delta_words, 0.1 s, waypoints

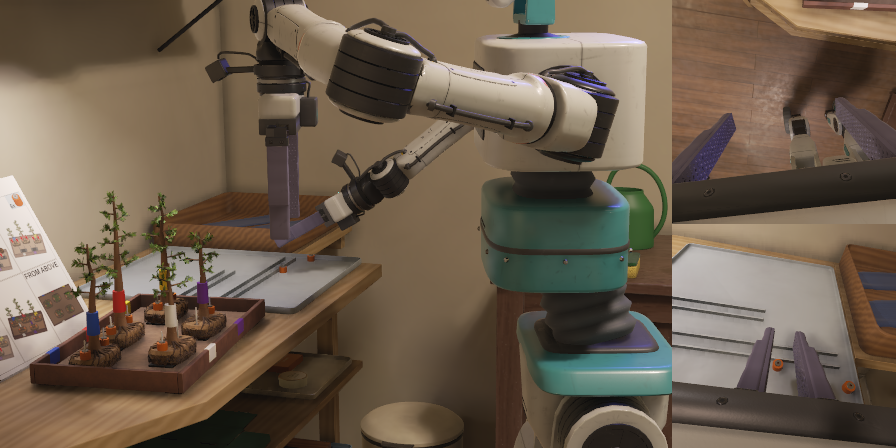R -115 484 2219, -82 50 28, 32 0 95, 25. L -72 288 1438, 0 100 0, 5 0 100, 128. Base. Camera 559, 0 20 98, 100 2 0

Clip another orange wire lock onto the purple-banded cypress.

R left 2 down 3 away 1 tipaway 0 L right 0
